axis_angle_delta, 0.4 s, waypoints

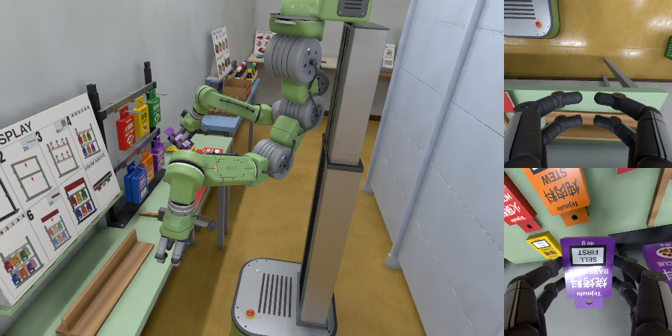R 524 -177 136, 52 -18 -83, 24 97 -6, 65, tips 18 -40 146, 18 41 146, -18 41 146, -18 -40 146. L 322 482 112, 17 0 -99, 0 100 0, 15, tips 18 15 130, 18 -15 131, -18 -15 131, -18 16 131. Base. Camera 75 1075 698, 9 -88 -47, -99 -14 6

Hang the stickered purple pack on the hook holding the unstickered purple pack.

right position: -3.3 3.6 1.6; rotation: -0.16 -0.97 -0.20 26.3; gripper: 5.0; thumb: 0.0 1.4 -0.2; index: 0.0 -2.0 -0.3; middle: 0.0 -2.0 -0.3; ring: 0.0 2.1 -0.3
left position: 0.0 0.0 0.0; gripper: 1.4; thumb: 0.0 0.0 0.0; index: 0.0 0.0 0.0; middle: 0.0 0.0 0.0; ring: 0.0 0.0 0.0
base: 0.0 0.0 0.0
